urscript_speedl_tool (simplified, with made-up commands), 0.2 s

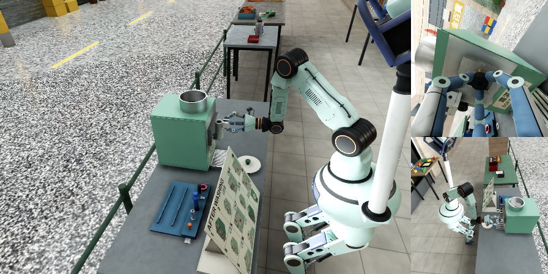R 78 764 1153, -99 2 16, 0 99 -12, 26, tips 0 -20 146, 18 10 146, -19 11 146. Base. Camera 1714, -2 59 80, 100 4 0

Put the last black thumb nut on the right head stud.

speedl(in_tool([0.001, 0.004, 0.016, 0.01, 0.08, 0.00]), a=5)
rq_move(236)
set_thumb([0.000, 0.000, 0.000])
set_index([0.000, 0.000, 0.000])
set_middle([0.000, 0.000, 0.000])
set_base([0.000, 0.000, 0.00])
